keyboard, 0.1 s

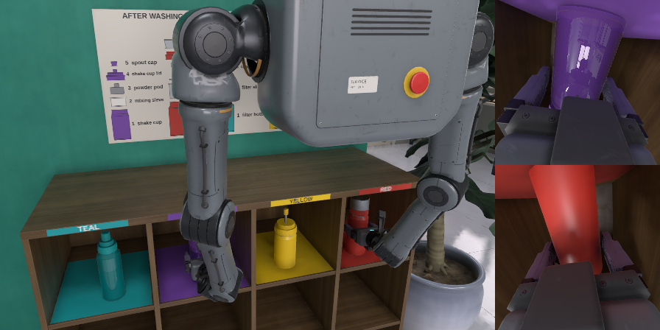R 403 648 1216, -16 14 98, -99 -1 -16, 81. L -149 660 1052, -24 14 96, -97 0 -25, 94. Base. Camera 1354, 0 32 95, 100 0 0

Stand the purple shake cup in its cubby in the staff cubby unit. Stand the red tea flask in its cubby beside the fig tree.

R> z13
